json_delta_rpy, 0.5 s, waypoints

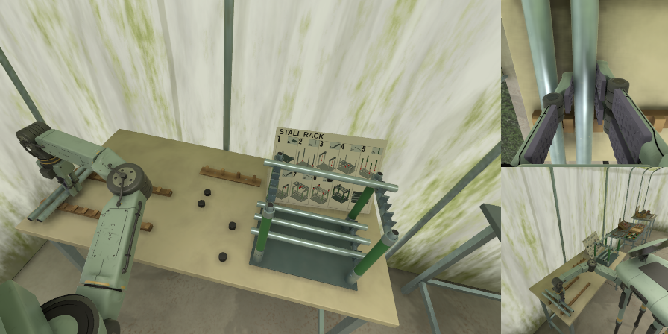R 384 580 35, 0 0 -100, 50 -87 0, 21. Base. Camera 348 -272 781, 57 43 -70, 67 -74 9

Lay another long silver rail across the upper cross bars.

{"arm": {"position": {"x": 21.7, "y": -42.4, "z": 83.2}, "rotation": {"roll": 0.8, "pitch": 0.6, "yaw": -2.5}, "grip": 0.00}, "base": {"forward": 0.1, "left": 0.1, "turn_left": 0.0}}
